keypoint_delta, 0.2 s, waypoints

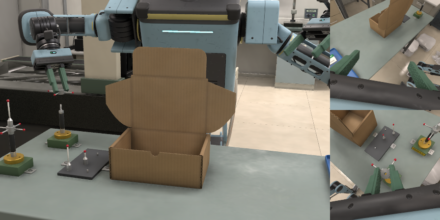R -302 277 1169, 33 78 -53, -84 -1 -54, 20. L 389 164 1166, -70 63 -34, -36 10 93, 110. Base. Camera 452, 0 28 96, 100 -1 0

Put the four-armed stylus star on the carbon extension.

R500518503490498490503498502 L500500500 B500500500
